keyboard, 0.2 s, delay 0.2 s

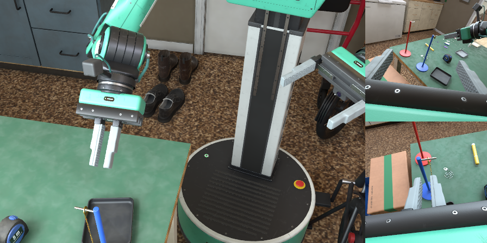R -140 539 495, -15 62 -77, -98 -1 19, 15. L 225 456 565, -85 16 -50, -52 -9 85, 110. Camera 1631, 0 67 74, 100 0 0

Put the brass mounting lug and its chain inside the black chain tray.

R> a1 f2 s3
